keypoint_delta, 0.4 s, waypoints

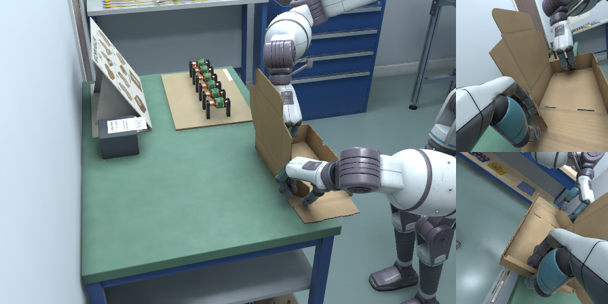R 170 740 1217, -8 97 25, 18 26 -95, 4, tips 20 43 152, 32 66 154, 9 68 153. L 178 743 932, -7 96 29, 78 23 -58, 23, tips 21 -36 153, 33 -79 154, 9 -80 154. Base. Camera 1656, 0 55 84, 100 0 0

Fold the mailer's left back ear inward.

R499502501501500495499498503t504530488i498486494m498486492 L525503542465500492488495501t500499500i500499500m500499500 B500500500
